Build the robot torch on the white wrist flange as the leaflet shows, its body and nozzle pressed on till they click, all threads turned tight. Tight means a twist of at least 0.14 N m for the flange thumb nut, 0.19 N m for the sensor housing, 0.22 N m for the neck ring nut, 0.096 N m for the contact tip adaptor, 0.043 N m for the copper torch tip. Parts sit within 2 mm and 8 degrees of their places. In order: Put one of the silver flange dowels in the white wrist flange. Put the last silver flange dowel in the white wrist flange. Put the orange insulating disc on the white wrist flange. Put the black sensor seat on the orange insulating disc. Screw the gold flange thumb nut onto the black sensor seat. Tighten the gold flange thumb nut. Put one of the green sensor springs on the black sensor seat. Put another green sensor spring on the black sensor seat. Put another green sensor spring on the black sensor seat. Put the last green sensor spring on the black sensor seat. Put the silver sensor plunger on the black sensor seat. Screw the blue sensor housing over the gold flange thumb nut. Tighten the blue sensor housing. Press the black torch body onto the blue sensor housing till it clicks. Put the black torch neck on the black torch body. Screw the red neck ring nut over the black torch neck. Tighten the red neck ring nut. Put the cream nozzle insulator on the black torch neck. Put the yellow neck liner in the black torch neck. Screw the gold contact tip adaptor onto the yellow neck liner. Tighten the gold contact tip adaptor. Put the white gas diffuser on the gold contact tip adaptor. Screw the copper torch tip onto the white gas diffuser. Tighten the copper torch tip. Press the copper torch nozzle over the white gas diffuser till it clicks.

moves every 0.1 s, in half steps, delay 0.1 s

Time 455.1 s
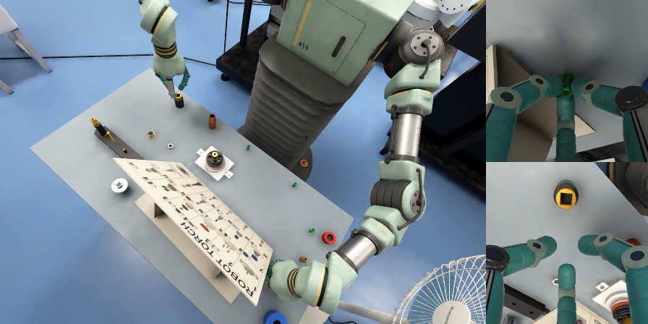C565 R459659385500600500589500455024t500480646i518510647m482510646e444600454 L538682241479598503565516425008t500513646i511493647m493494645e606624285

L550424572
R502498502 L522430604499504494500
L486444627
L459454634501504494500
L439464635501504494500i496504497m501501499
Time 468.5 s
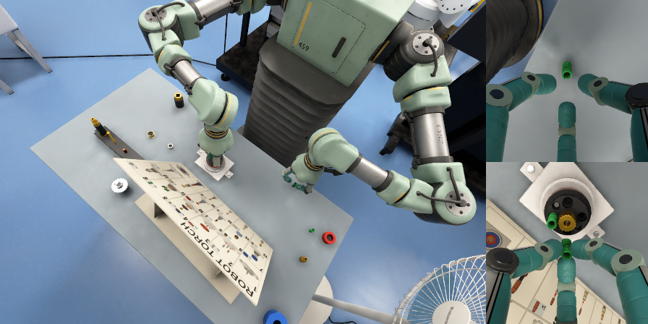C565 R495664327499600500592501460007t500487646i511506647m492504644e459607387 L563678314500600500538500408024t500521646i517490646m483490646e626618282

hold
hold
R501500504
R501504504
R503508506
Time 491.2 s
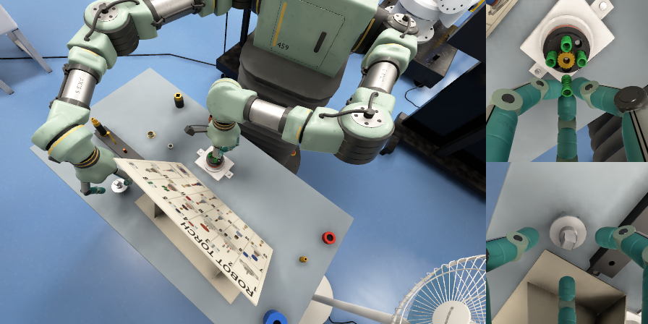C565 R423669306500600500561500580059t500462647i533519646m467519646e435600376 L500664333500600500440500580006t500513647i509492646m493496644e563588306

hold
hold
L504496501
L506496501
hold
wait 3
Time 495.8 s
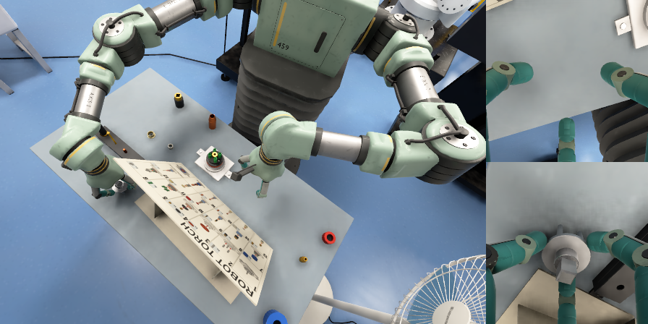C565 R423681307500600500561500580043t500471647i525515646m473515647e436607375 L530657306500600500412500548071t500543647i537478647m463478646e598583296

L611496405498456500500
L604500412498460500500
L593502421498464500500
L576508436500470500500
L560512450500476500500
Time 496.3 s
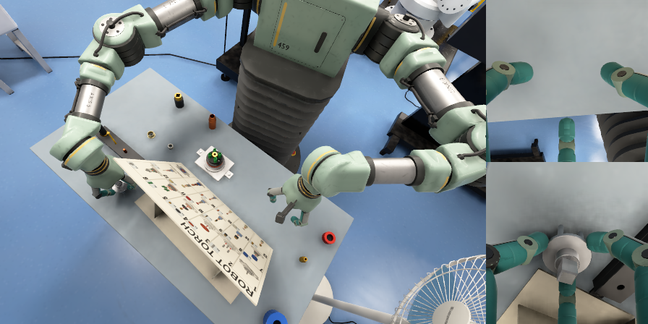C565 R423681307500600500561500580042t500472647i525514646m474515646e436607375 L550657287499600500402500522071t500543647i538478647m463478646e619583296

L538510469500484498500
L522506483
hold
hold
hold
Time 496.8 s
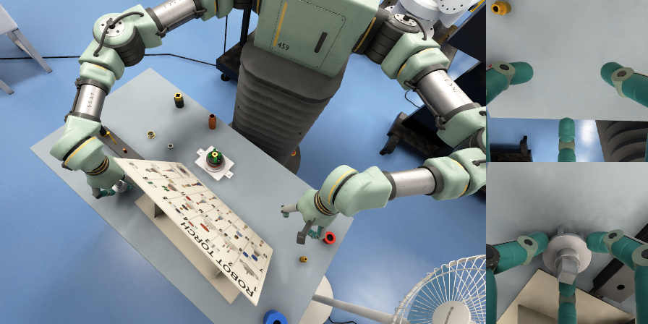C565 R423681307500600500561500580042t500472647i525514646m474515646e436607375 L558659280500600500401500511071t500543647i538478647m463478646e625585296

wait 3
L498496502
hold
Ri489495496m512494496
hold
L500498502
hold
hold
R504478514500498500500 L510474499500492500500
R510460529500496500500 L519448493500482500500
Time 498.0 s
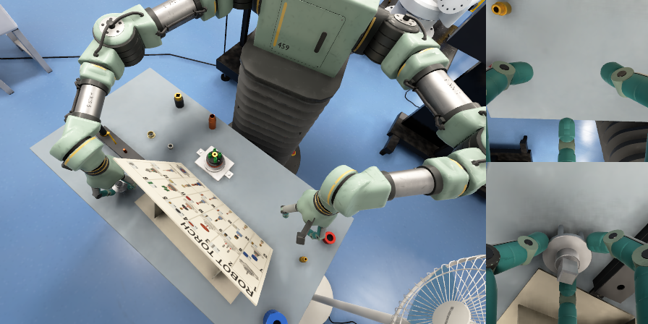C565 R423681307500600500561500580042t500472646i525515646m475516646e436607375 L557659280500600500401500511071t500543647i538478647m463478646e625584296

R522442560500492500500 L531416488500470502500
R538434592500488500500 L538396485500462502500
R559436613500486500500 L540384483500458500500
R576436619500484500500 L542382482500456500500
R597440608500482498500 L538390483500458500500
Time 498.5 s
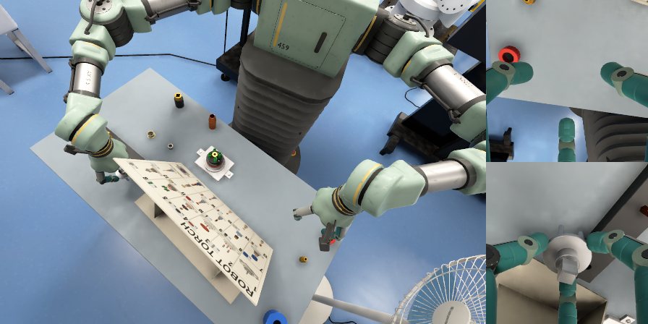C565 R428672317500600500556501583042t500472646i525515646m475516646e427601388 L562645278500600500400500493071t500543647i538478647m463478646e630577299

R613440590502482498500 L536402483500464500500
R631442562502482498500 L532418484500470500500
R642444534502482500500 L527434488500476500500
R647450501502482500500 L519456493500484500500
R648454475502482500500
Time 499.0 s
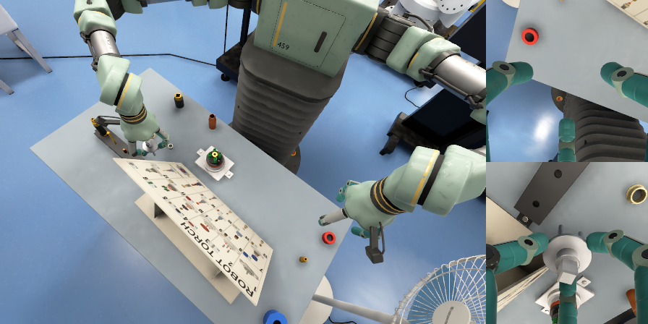C565 R449662333500600499546501589041t500472646i525515646m475516646e423596399 L569627274500600500405499470071t500543647i538478647m463478646e634568302

R643460449502482498500
R634466432500484498500
R619474424500484498500
R605480424500486500500
R584490433500488500500
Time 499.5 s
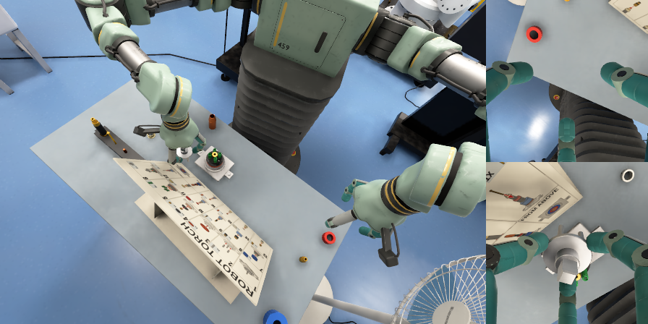C565 R475655324500600500536500593041t500472646i525515646m475516646e432593380 L570624274500600500406499466071t500543647i538478647m463478646e635567303

R565496443500490500500
R542500464
R522500481
hold
Ri488496496m512495496
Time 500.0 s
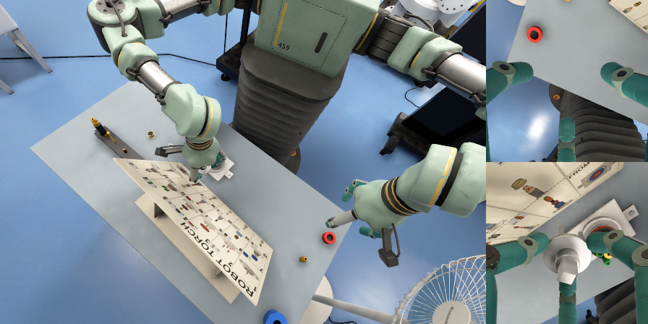C565 R487654313500600501530499595042t500472646i525515646m475516646e442592367 L570624274500600500406499466071t500543647i538478647m463478646e635567303

hold
R500496502498500500500
hold
hold
B500500499
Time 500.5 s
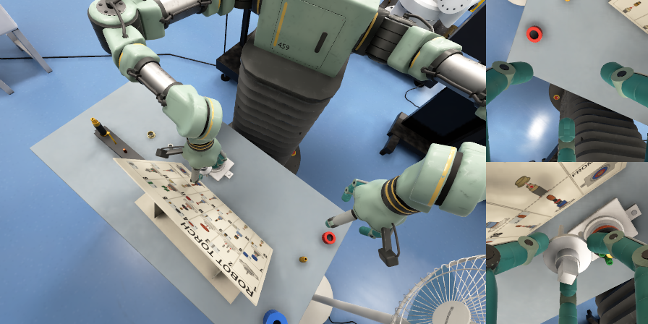C565 R488654313500600500530500595042t500472646i524515646m475516647e442592367 L570624274500600500406499466071t500543647i538478647m463478646e635567303

B500504492
B500511479
B500519464
B500526450
B501532439
